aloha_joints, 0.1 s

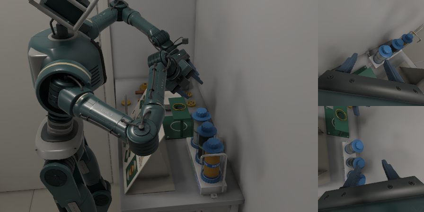R joints 76 42 -63 125 58 -80 148, 481 -76 367, 61 36 -71, 70 19 69, 62. L joints 100 61 -108 119 -112 35 30, 509 156 290, 57 -48 -67, -64 -77 1, 77. Torso joints 485. Base. Camera 267 -1341 1070, 6 85 -52, 100 -8 -1
[1.740, 1.073, -1.878, 2.078, -1.954, 0.610, 0.521, 0.70, 1.323, 0.736, -1.098, 2.177, 1.010, -1.390, 2.583, 0.56, 0.485, 0.000, 0.000, 0.000]

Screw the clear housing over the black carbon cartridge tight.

done
